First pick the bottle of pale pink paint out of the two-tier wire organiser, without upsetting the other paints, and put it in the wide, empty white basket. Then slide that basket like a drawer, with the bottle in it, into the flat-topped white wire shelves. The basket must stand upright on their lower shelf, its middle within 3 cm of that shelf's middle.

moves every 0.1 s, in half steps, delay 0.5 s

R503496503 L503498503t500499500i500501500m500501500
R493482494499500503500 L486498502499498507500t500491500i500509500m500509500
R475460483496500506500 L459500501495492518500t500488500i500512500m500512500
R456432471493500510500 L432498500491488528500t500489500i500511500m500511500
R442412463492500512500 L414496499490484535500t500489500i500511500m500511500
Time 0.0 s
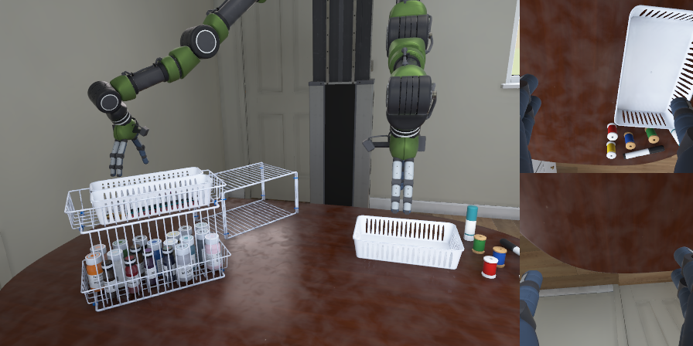C516 R389574539500600500467500406126t500425646i512574647m488574647e449482566 L570574446501600500533500594126t500575645i512426647m488426647e592488506

R435402457490500513500 L404490501489482540500t500489500i500511500m500511500
R431396454491500515500 L399484504490480542500t500489500i500511500m500511500
R432394456489500516500 L399476505493478543500t500489500i500511500m500511500
R432392456488500518500 L401468509497478543500t500489500i500511500m500511500
R438400460488500518500 L404458515500480544500t500489500i500511500m500511500
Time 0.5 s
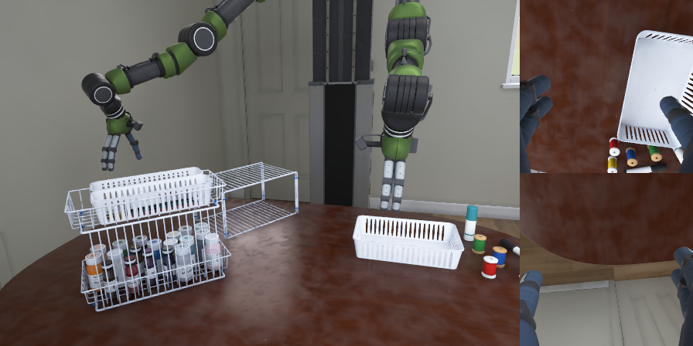C516 R384567535497600498467497406126t500425646i512574647m488574647e448480565 L562574445490599496529506596107t500563646i512439647m488439647e592489507

R450412466489500516500 L402452522500482544500t500489500i500511500m500511500
R468438477 L402446526503482545500t500489500i500512500m500512500
R484464489496500506500 L403442532504482544500t500499500i500501500m500501500
L403436537505484546500t500490498i500508499m500508499
L402432540504486544500t500495500i500505500m500505500
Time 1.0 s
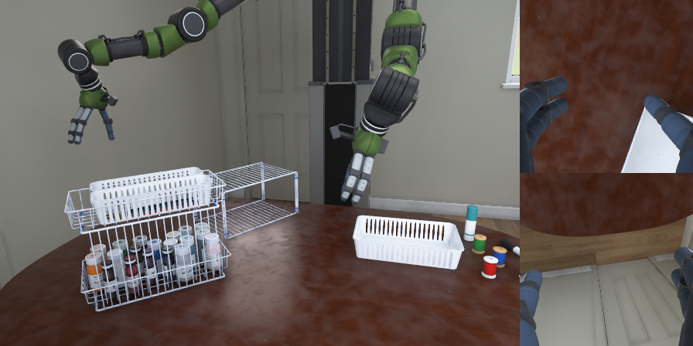C516 R367546525485598490468486406126t500425646i512574647m488574647e442469561 L539570446462592487510517598073t500546646i512455647m488455647e591494513

L401428542504486544500t500490498i500508499m500508499
L401426542504486544500t500480494i500517496m500517496
L401428542504484544500t500501500i500501500m500501500
L401426542504482544500t500506502
L410430538505482540500
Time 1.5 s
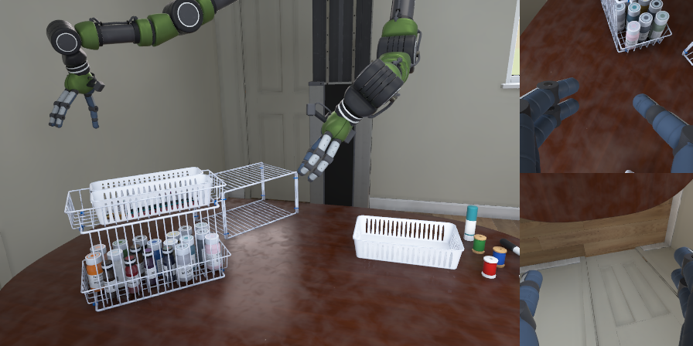C516 R361536521479597487469480407126t500425646i512574647m488574647e439463559 L516558452437576483491515598049t500533645i512467647m488467647e591499520

L423438534507484534500i500496501m500496501
L450456525504488524500
L474476516
L494490507501498506500
hold
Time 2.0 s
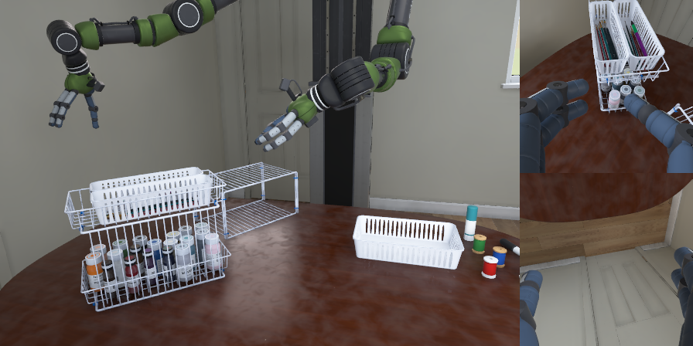C516 R361536521479597487469480407126t500425646i512574647m488574647e439463559 L493542460419553476475507597038t500528645i512473646m488473646e590503529

hold
hold
hold
hold
hold
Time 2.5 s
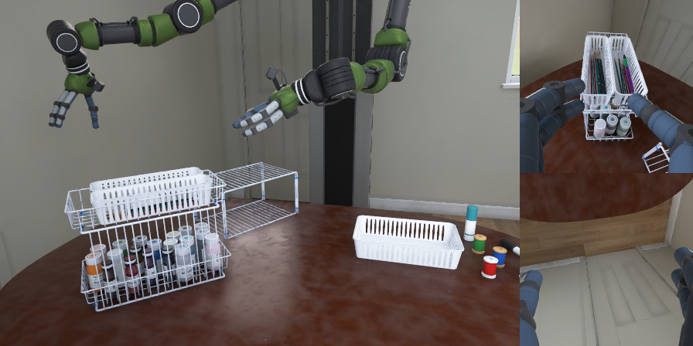C516 R361536521479597486469480407126t500425646i512574647m488574647e439463559 L484535464414543471468500595042t500530646i512471647m488471647e589505534

L503496503
hold
hold
L503498503
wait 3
R506500504 L503502501
R506508504e497504497 L503510501e498510496
R506520504e497518497 L503520501e498522496
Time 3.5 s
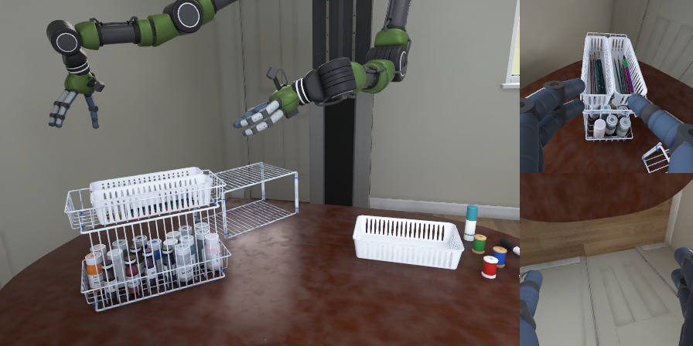C516 R361536521479597486469480407126t500425646i512574647m488574647e439463559 L484534464414542471469500595042t500530646i512471647m488471647e589505534

R506532504e497530497 L503532503e498536496
R505542502e497536497 L503542501e498544496
R503552503e496538495 L503554501e498548496
R505560502e493536494 L503564501e498550496
R505556502e494538496 L503560501e498550496
R505554502e496540495 L503556503e498550496
R505550502e497542497 L503552503e498550496
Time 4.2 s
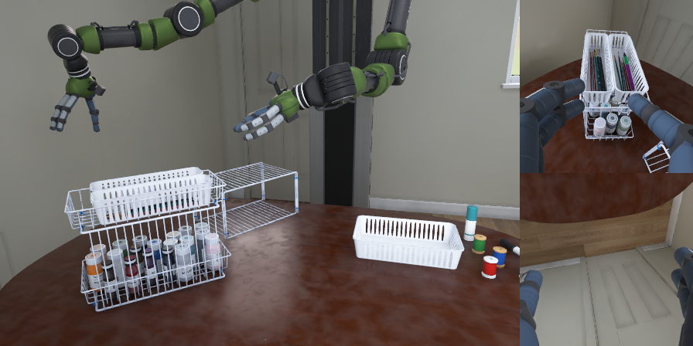C516 R361539521479597487469480407126t500425646i512574647m488574647e439467559 L484538464414542471469500595042t500530646i512471647m488471647e589508534

R506546504e497546499 L503548503e498550496
R506546504e497544499 L503548501e498550496
R504546505e497546499 L503546501e498550496
R504548505e497546497 L503550501e498550496
R503548503e497544497 L503552501e498550496
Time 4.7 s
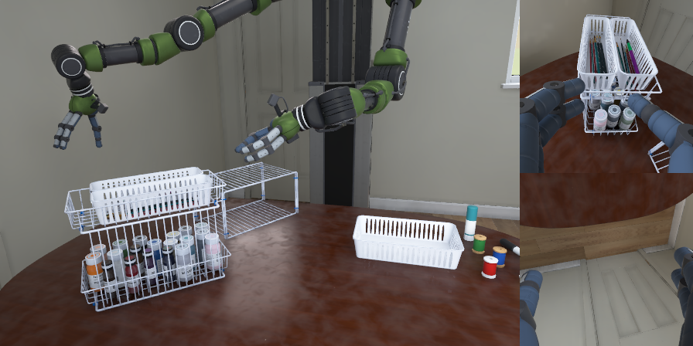C516 R361552521479597487469480407126t500425646i512574647m488574647e438477558 L484551464414542471469500595042t500530646i512471647m488471647e589520534

R505550502e497544497 L503552501e498550496
R505548502e498546496 L503550501e498550496
R505548502e499548498 L503550501e498550496
R506548504e499548498 L503550501e498552496
R506552504e497546497 L503552501e498552496
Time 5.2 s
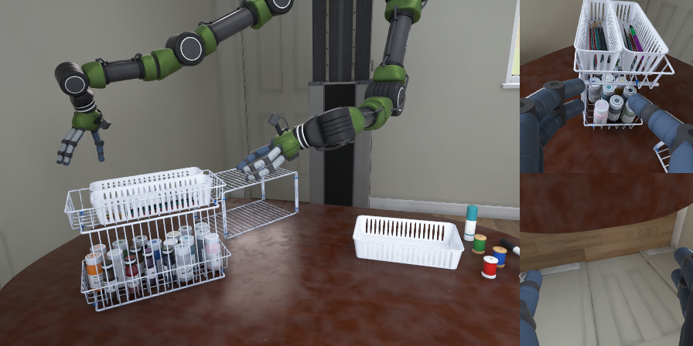C516 R361564521479597486469480407126t500425646i512574647m488574647e438488559 L484562464414542471469500595042t500530646i512471647m488471647e589531534

R506550504e497546499 L503550501e498552496
R505548502e497546497 L503550501e498550496
R505546502e499546498 L503550501e498550496
R505548502e497546499 L503550501e498550496
R505550502e497546497 L503552501e499550498
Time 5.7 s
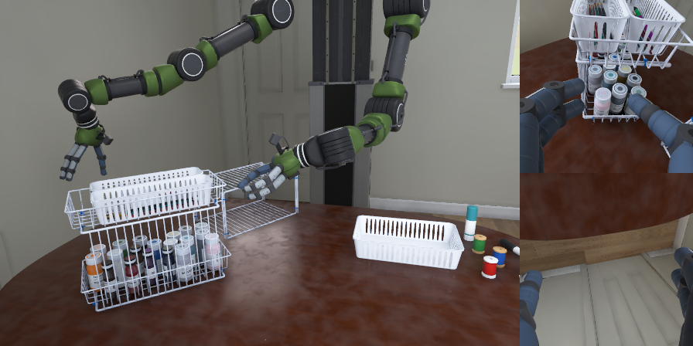C516 R361575521479597486469480407126t500425646i512574647m488574647e438500559 L484574464414542471469500595042t500530646i512471647m488471647e589543534

R503548503e497548499 L503548501e499552498
R503540503e500556500 L503542501e499554498
R504528505e501548502 L503532503e499544498
R506518504e500530500 L503520503e499528498
hold
